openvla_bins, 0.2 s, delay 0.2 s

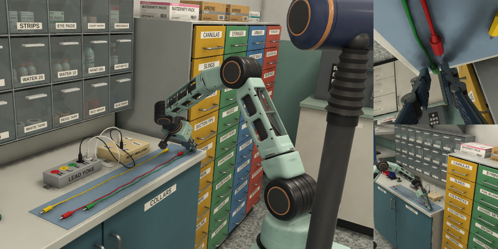R 17 88 1523, 34 46 82, -86 -20 47, 21. Base. Camera 1431, 6 -96 -29

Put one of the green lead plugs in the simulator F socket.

128 128 128 128 128 128 1 128 128 128
